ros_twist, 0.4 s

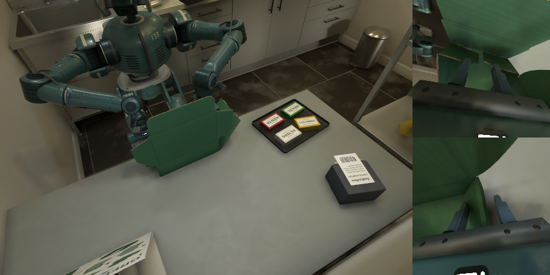R 569 -141 852, 57 0 -82, 0 -100 0, 51. L 532 93 881, 2 -2 -100, 100 7 2, 43. Base. Camera 1105 -164 1542, -60 26 -76, 45 89 -5

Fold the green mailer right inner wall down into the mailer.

right_twist: {linear: {x: 0.000, y: -0.001, z: -0.009}, angular: {x: 0.00, y: 0.00, z: 0.00}}
right_gripper: {position: 0.050}
left_twist: {linear: {x: 0.000, y: 0.000, z: 0.000}, angular: {x: 0.00, y: 0.00, z: 0.00}}
left_gripper: {position: 0.045}
cmd_vel: {linear: {x: 0.000, y: 0.000}, angular: {z: 0.000}}
